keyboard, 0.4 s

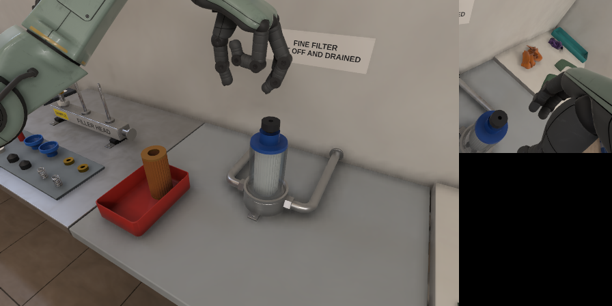R 28 179 465, 2 100 0, 93 -1 -37, 56, tips 19 19 149, 31 94 150, 8 94 150, -13 48 79. Camera 504, -1 59 81, 100 2 0

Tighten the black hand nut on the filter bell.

> a10 r11 s6 x1
